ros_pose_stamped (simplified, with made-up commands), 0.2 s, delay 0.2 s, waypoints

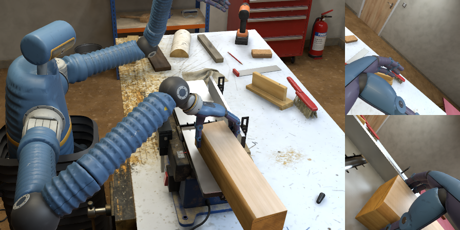R 614 -503 263, 19 -4 -98, 97 17 18, 92, tips 16 -13 142, 22 94 142, 5 94 143, -11 95 138. L 759 113 484, 46 -86 -22, -80 -51 33, 116, tips 15 27 139, 23 -111 142, 6 -111 142, -11 -112 137. Camera 317 -1526 1037, 13 83 -55, 99 -16 0
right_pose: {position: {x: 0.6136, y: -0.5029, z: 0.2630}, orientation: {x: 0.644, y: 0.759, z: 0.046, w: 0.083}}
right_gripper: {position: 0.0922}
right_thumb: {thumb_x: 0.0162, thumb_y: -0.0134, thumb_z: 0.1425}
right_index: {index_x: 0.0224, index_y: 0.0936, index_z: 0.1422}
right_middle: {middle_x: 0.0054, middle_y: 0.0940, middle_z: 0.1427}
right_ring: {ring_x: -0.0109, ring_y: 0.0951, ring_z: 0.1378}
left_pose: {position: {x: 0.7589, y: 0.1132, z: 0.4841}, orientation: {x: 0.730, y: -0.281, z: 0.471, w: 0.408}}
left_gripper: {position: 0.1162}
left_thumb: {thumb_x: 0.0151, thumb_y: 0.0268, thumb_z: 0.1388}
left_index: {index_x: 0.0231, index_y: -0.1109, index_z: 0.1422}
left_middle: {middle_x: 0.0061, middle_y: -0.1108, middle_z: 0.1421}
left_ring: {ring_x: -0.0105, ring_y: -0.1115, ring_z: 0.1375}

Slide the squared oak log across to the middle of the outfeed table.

right_pose: {position: {x: 0.6132, y: -0.4660, z: 0.2651}, orientation: {x: 0.643, y: 0.760, z: 0.041, w: 0.090}}
right_gripper: {position: 0.0772}
right_thumb: {thumb_x: 0.0144, thumb_y: 0.0215, thumb_z: 0.1435}
right_index: {index_x: 0.0219, index_y: 0.0649, index_z: 0.1383}
right_middle: {middle_x: 0.0058, middle_y: 0.0758, middle_z: 0.1391}
right_ring: {ring_x: -0.0098, ring_y: 0.0881, ring_z: 0.1378}
left_pose: {position: {x: 0.7587, y: 0.1133, z: 0.4841}, orientation: {x: 0.729, y: -0.281, z: 0.471, w: 0.409}}
